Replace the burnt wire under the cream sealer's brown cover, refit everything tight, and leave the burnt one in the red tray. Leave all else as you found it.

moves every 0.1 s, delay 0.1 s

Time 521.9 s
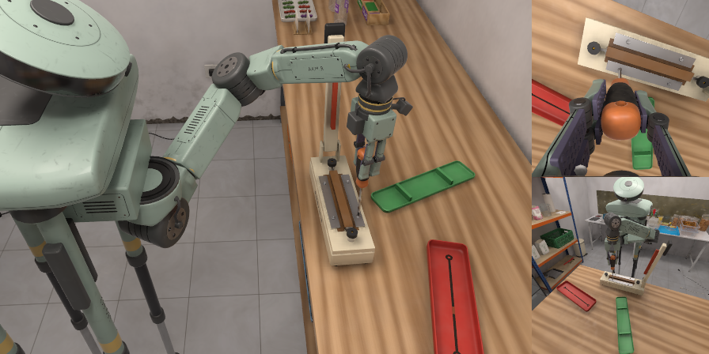C543 R551665436500600500466500594031e484642483

R500502500499501500500
hold
hold
R501498499
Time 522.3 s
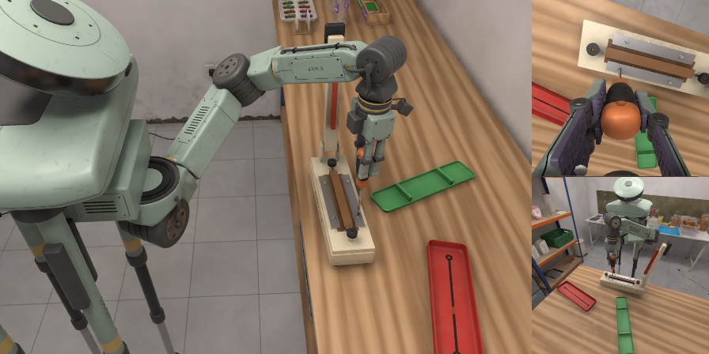C543 R551665436500600500468500595031e484642483

R501494499500496501500e499493497
R501494498500477500500e494486496
R500497497500456499500e490481495
R502498497500445500500e489479493
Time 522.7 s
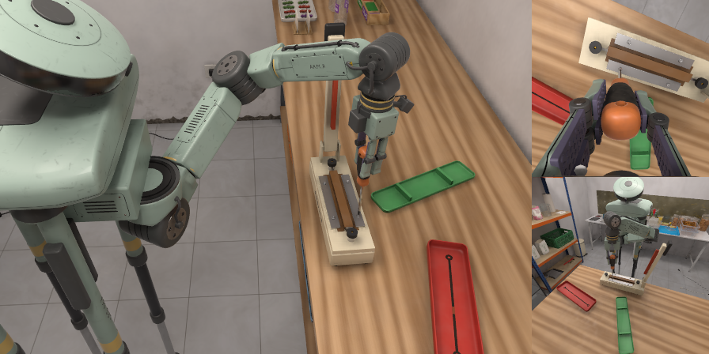C543 R551664435500600500446500584031e482637481

R503499498499444500500e494486495
R503500498500444500500e498493497
R503500499500444500500e502499498
R503500499500444500500
